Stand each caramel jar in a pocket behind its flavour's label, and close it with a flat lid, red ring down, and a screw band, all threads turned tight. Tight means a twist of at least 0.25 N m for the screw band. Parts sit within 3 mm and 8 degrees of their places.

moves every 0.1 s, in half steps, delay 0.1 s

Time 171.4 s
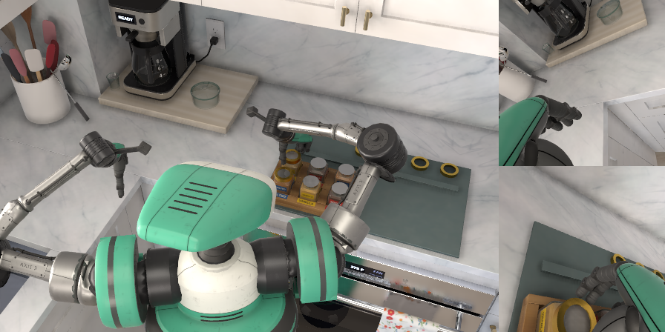C545 R526791557500600500567500574060t516510624i523585625m506584625r490543559l478540553e571720483 L411762505500600499510499401096t515512623i521394624m504394625r487393622l472396602e350744433

R499500498501400502500t499500500r500500503e575540446
R499498498503396501500r500500502l500500502
R500498500503400501500r500500502l500500502
R499496503503406503500
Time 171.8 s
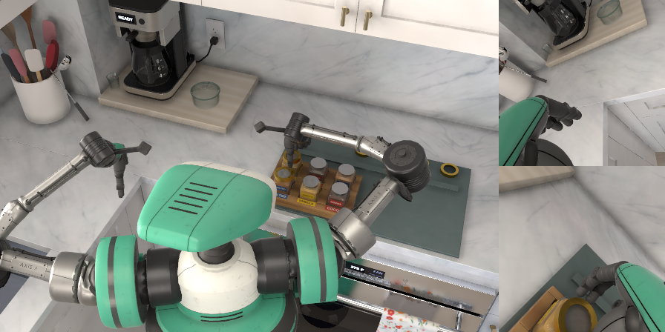C545 R526791557501600499507501600061t515509624i523585625m506585625r490541564l479540558e585727474 L411762505500600499510499401096t515512623i521394624m504394625r487393622l472396602e350744433

R501498502501410504500r500499501
R503498501501414502500
R503498503503414501500
R501500504503410501500
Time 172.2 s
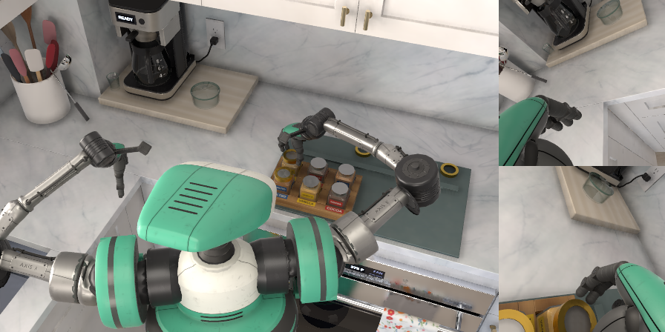C545 R526791557501600499444501583061t515509624i523585625m506585625r490540566l478539559e590733470 L411762505500600499510499401096t515512623i521394624m504394625r487393622l472396602e350744433

R501502502501408502500
R500502500498404501500e457498554
R500500500498398501500e439486563
R498496501501396502500
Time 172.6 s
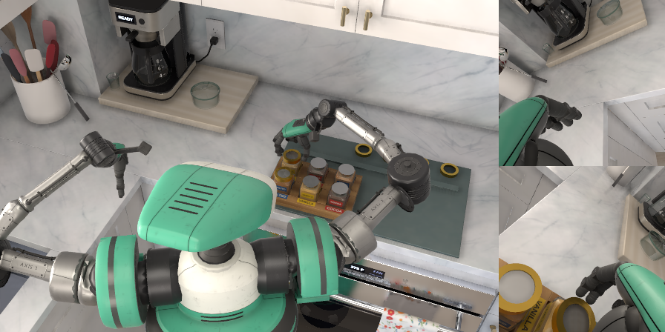C545 R526792557501600499405501531061t515509624i523585625m506585625r490540566l478539559e585736478 L411762505500600499510499400096t515512623i521394624m504394625r487393622l472396602e350744433

R500500500501400502500t500502500i500497500m500498500
R500502500500434500500t500505500i500495500m500495500
R500502500497472499500i500495500
Rt500505500i500495500m500495500
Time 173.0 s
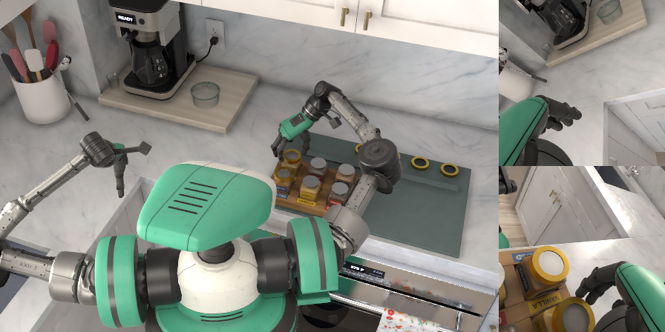C545 R525791558499600500406500467057t515511624i523582625m506583625r490540566l478539559e571737490 L411762505500600499510499401096t515512623i521394624m504394625r487393622l472396602e350744433

R501500497t500502500i500499500m500499500
Rt500510499i500495500m500496499r500501499l501500499
R502500499500504500500t501520497i499490499m500492498r500500497l501500497
R500500500500526500500t502524495i499488498m500489497
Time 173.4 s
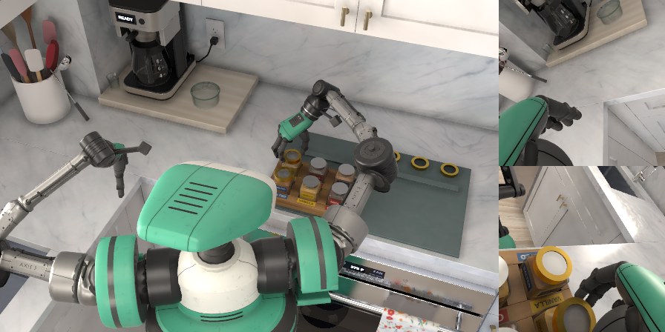C545 R525791557500600499407500464050t515515624i523580625m506579625r490540565l479539559e570738491 L411762505500600499510499401096t515512623i521394624m504394625r487393622l472396602e350744433

R500500500500552500500t502519496i499490498m500491498r500500497
R500500500502576499500t502518497i499488499m500490499r500500497l500500498
R500500500502592499500t501515498i499490499m500491499l500500498
R499500498500600500500t501513498i499492499m500493499r500500497l500501498
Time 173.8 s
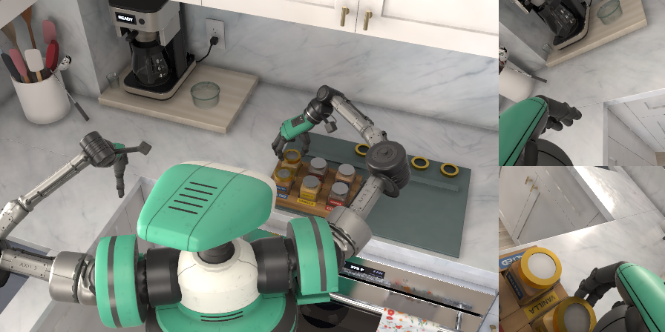C545 R526792558501600500400501497047t515517624i524579625m506578625r490540562l479540556e578736484 L411762505500600499510499400096t515512623i521394624m504394625r487393622l472396602e350744433

R499500498500600500500t501510499i499494499m500495499l501501498
R497500499501596502500t501508499i499495499m500496499r500501497l500501498
R496502500501588502500t502507500i499496500m500497500l500501498
R495502498498584501500t502507499i499497500m500498500r500501499e471418481
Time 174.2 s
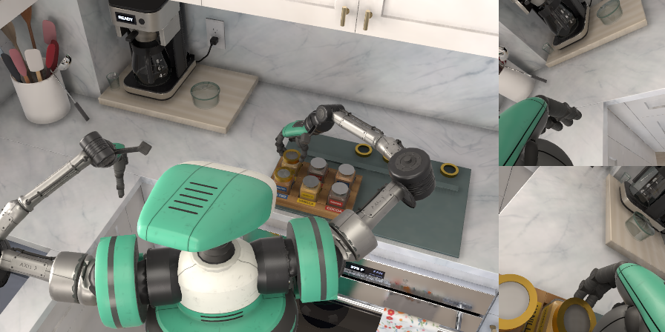C545 R526792558501600500423501563048t514515624i524578625m506577625r490540559l479541553e587729472 L411762505500600499510499401096t515512623i521394624m504394625r487393622l472396602e350744433

R497502497497580499500r499502500
R499504498497580499500t503510499m500497499
R501504497497580499500m500496499r500501499e432428508
R501504497497582497500t504510499i500496500m500495499r500501499e455470518
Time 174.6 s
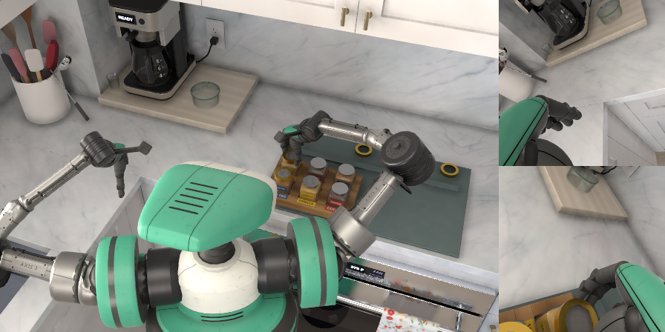C545 R526792558499600500471500596048t514515624i523578625m506578625r490542558l478541552e578712469 L411762505500600499510499401096t515512623i521394624m504394625r487393622l472396602e350744433

R502504499498586494500l500500499e477508533
R503504501498594494500i499494499r500501499e482530548
R503504501499600496500t503508499e479544560
R503502501499604496500e473554567
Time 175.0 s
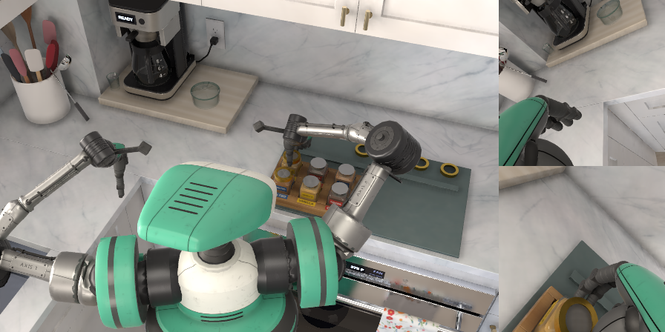C545 R526792558500600500532500595048t516516624i524579625m506579625r490543557l478541551e572711475 L411761505500600499510499401096t515512623i521394624m504394625r487393622l472396602e350744433

R502502499497586497500t501509499e474552558
R502502499497548497500
hold
hold
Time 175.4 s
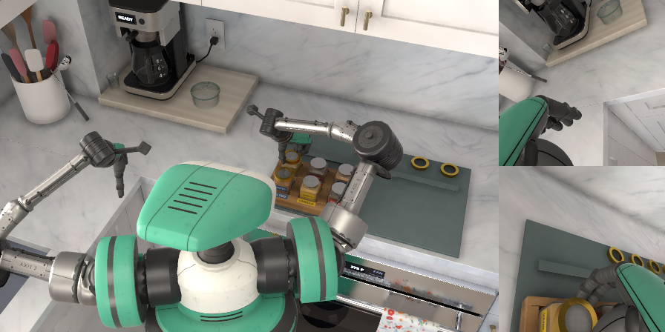C545 R526792558500600500578500563048t516515624i523578625m506578625r490543556l478541551e567719485 L411762505500600499510499401096t515512623i521394624m504394625r487393622l472396602e350744433

hold
R502500499498496501500t500505500i500498500m500498500
R502498499500494500500t500501500i500499500m500499500
Rt500499500i500501500m500501500
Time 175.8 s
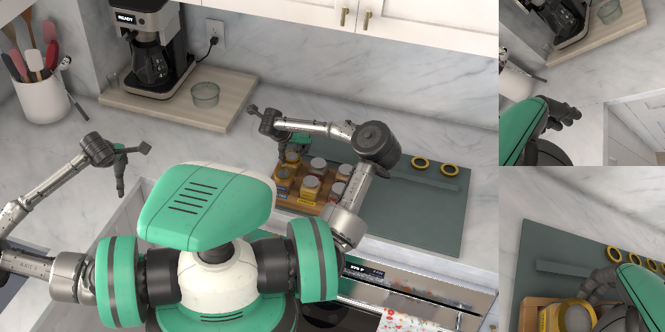C545 R526792558500600500578500563048t517515624i523578625m506578625r490543556l478541551e567720485 L411762505500600499510499401096t515512623i521394624m504394625r487393622l472396602e350744433

Rt499499500i500502500m500502500
R500498500t499498500i500502500m500503500
R500498500500494500500t499498500i500503500m500503500
R498498501500478500500t499496500i500505500m500505500r500499502l500499502
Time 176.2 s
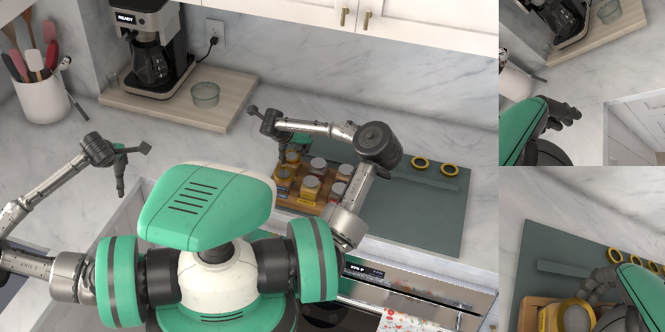C545 R526792557500600500577500564052t517512625i524580625m506580625r490543556l478541551e568719485 L411762505500600499510499401096t515512623i521394624m504394625r487393622l472396602e350744433

R500498500501458502500t499497500r500498506l501498505
R499498498501432502500t499498500r500499504l500499504
R499498498501410502500t499499500r500497504
R499498498501400502500r500498504l500500502e573542450
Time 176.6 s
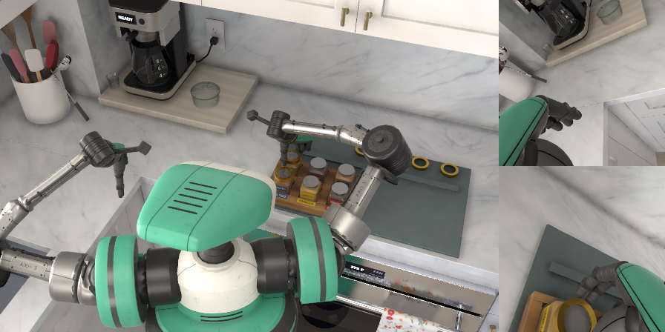C545 R526792558500600500555500584060t516509625i524584625m506584625r490541561l478540555e574721480 L411762505500600499510499400096t515512623i521394624m504394625r487393622l472396602e350744433

R499498498501398502500r500499504
R500498500503402501500r500501503
R499496503503406503500l500500502
R501498502503410503500
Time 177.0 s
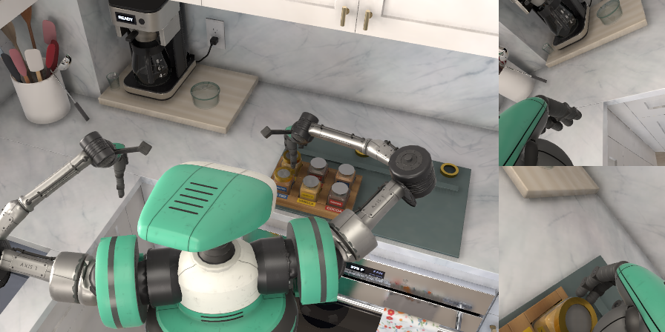C545 R526792557501600499486501599061t515509625i524585625m506584625r490540565l478540557e587728472 L411762505500600499510499401096t515512623i521394624m504394625r487393622l472396602e350744433

R501498502501414502500
R503500503501414502500l501500501
R503500503501410502500
R501502502501406502500e475518540
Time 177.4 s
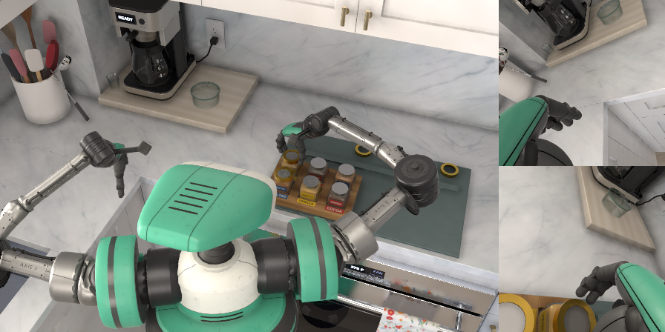C545 R526792558501600499430501571061t515509625i524585625m506584625r490540566l478540559e589734471 L411762505500600499510499401096t515512623i521394624m504394625r487393622l472396602e350744433

R498500501500402500500l500499501e456504556
R500500500500400500500
R500498500498398501500
R500500500498406501500t500503500i500496501m501497501
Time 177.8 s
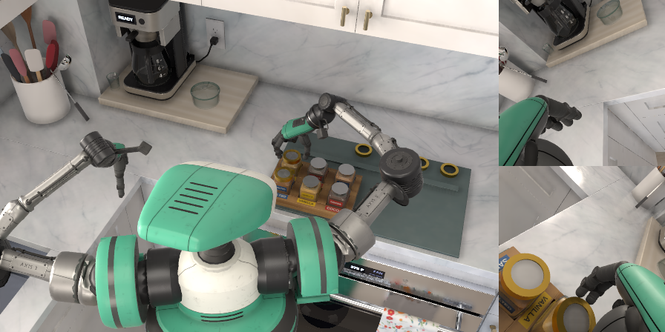C545 R526792558501600500400501509061t515509625i524585625m506584625r490540566l479539560e581737482 L411762505500600499510499401096t515512623i521394624m504394625r487393622l472396602e350744433

R497500499498440501500t500505500i500494501m501495501
R499502498i500495500m500495500
Rt499504500i500496500m500495500
Rt499504500i500500499
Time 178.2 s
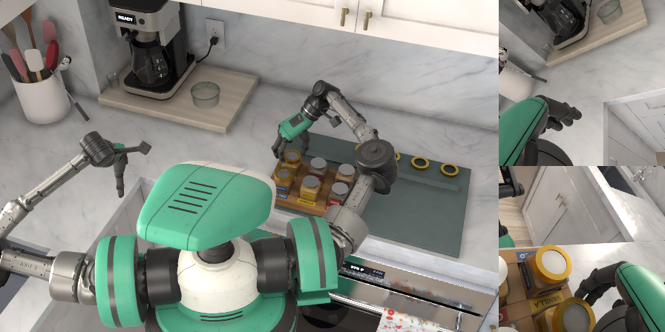C545 R525792558500600499406500465053t516512625i524580626m506580626r490540566l479539560e571739491 L411762506500600499510499401096t515512623i521394624m504394625r487393622l472396602e350744433

R502500499500500500500t500506499i500496499m500496499r500500499l500500499
R501502502500506500500t501515498i499492499m500492498r500500497l501500497
R500500500500530500500t502522496i499488499m500489497
R502500499500556500500t501518497i499490499m500490497r500500497l501501497
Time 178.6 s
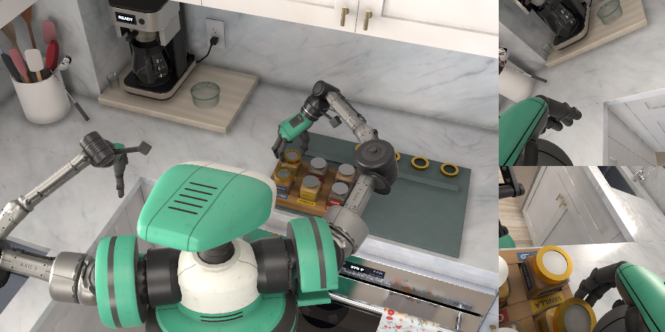C545 R525792558500600499406500466048t515515624i524579625m506579625r490540565l479539559e571739490 L411762505500600499510499401096t515512623i521394624m504394625r487393622l472396602e350744433

R502500499502580499500t501517497i499490499m500490498r500500497l501501497e558472440
R500500500500596500500t501514498i499492499m500492498r500500497
R499500498500604500500t501511499i499493500m500493499r500500497l500500498
R499500498500602500500t501509499i499494499m500494499r500500497l500500498
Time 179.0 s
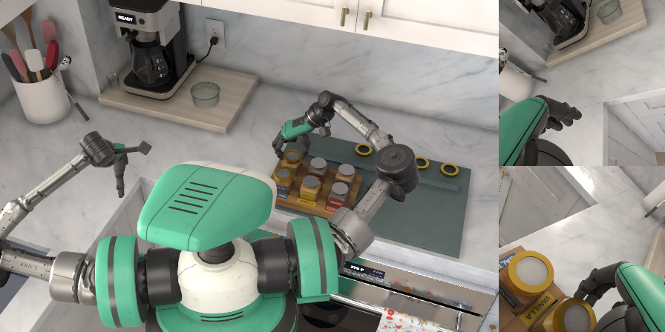C545 R526792558501600499402501518047t515516624i524578625m507578625r490540561l479540555e582734480 L411761505500600499510499401096t515512623i521394624m504394625r487393622l472396602e350744433

R497500499501590502500t502508499l500500498e515450455
R497502499501580502500t502507499i499496499m499495499r500501498l500501498
R497502497500578500500t503506500i499497500m499496500l500501499e480436482
R497502497497578499500r499502500l500501500
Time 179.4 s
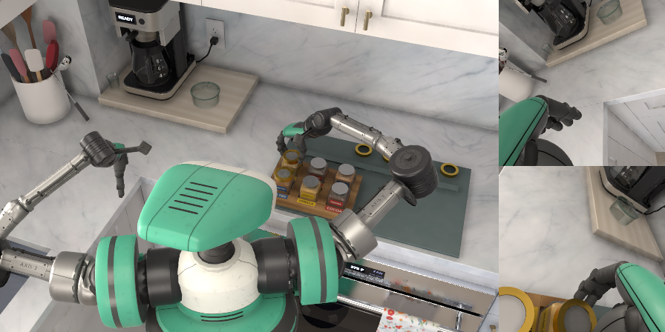C545 R526792558500600500439500579048t514514624i524577625m506578625r491541558l479540552e585722470 L411762505500600499510499401096t515512623i521394624m504394625r487393622l472396602e350744433

R499502496497578499500t503509499i500496500m500496499e444420501
R500504496497580497500r499501499l500501500e450444509
R500504496499584496500t502508499e470486521
R501504497499590496500t502506499e482516535
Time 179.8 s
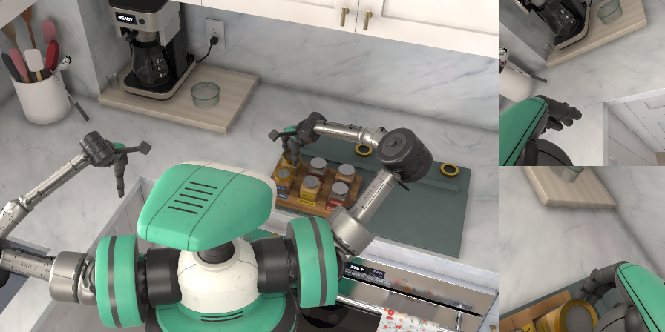C545 R526792558499600499485500599048t515516624i524578625m506579625r490542558l478541552e577712470 L411762505500600499510499401096t515512623i521394624m504394625r487393622l472396602e350744433

R502504499499598496500m500493499e481534550
R504502499499598496500t502512498i499492499m500490498r500500501e474542560
R504502499497590497500t502523496i498487498m500486497l501499501e461534559
R502502499497576499500t502531493i498483497m500483496l501500500e458520547
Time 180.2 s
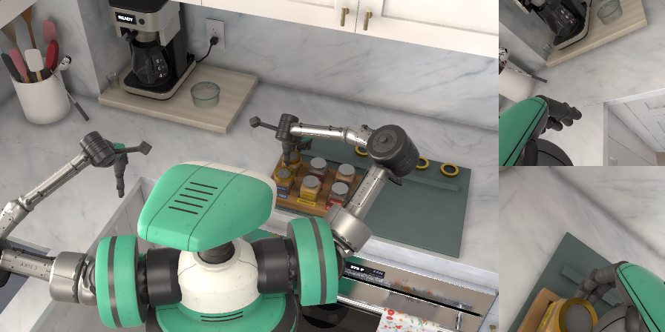C545 R526792558500600501549500587047t516516624i524578625m506578625r490542557l478542552e573717479 L411762505500600499510499401096t515512623i521394624m504394625r487393622l472396602e350744433

R501502497499560498500i498484497m500484496r500501499l500500499e465520537
R503502497499546498500t503530493r500501498
R503502497497534499500t506526494i497487498m499485496
R503502497497524499500t508523495i497489498m499487497
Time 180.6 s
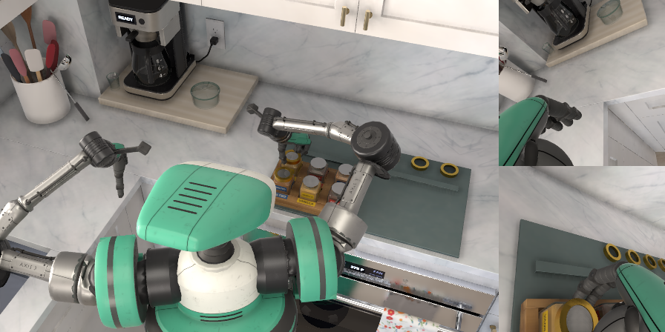C545 R526792558500600501582500557046t511516624i525576625m507578625r490543557l478541552e566721486 L411762505500600499510499401096t515512623i521394624m504394625r487393622l472396602e350744433

Rt510520496i497491498m499489497
R504502494497506499500t511518498i497492499m499490498
Rt511517498
Rt511517498
